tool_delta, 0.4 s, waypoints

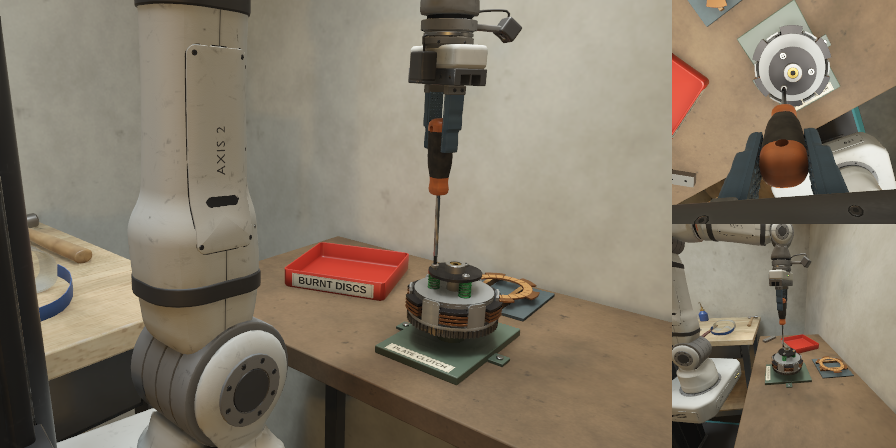R 140 92 759, -1 100 0, 38 0 -92, 31. Camera 384, 0 26 96, 100 -2 0

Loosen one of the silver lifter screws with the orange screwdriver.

R501503503500500383469
